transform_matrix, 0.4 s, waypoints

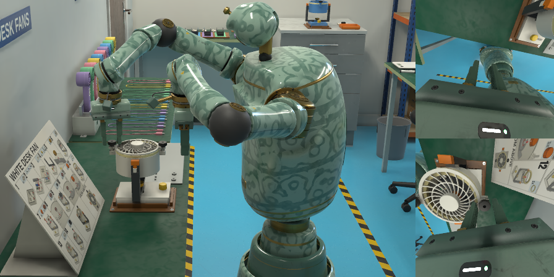R 556 -50 191, 1 0 -100, 99 11 1, 33. L 367 184 242, -1 -1 -100, -18 -98 1, 26. Base. Camera 577 1683 807, -17 -93 -33, -98 17 1
right matrix: -0.113 0.994 0.005 0.556 0.994 0.113 0.002 -0.050 0.001 0.006 -1.000 0.191; gripper: 0.033
left matrix: 0.983 -0.181 -0.008 0.367 -0.181 -0.983 -0.006 0.184 -0.007 0.008 -1.000 0.242; gripper: 0.026
base: 0.000 0.000 0.000

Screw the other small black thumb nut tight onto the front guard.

right matrix: -0.812 0.584 0.001 0.556 0.584 0.812 0.002 -0.050 0.000 0.002 -1.000 0.191
left matrix: 0.983 -0.181 -0.008 0.368 -0.181 -0.983 -0.006 0.184 -0.007 0.007 -1.000 0.242
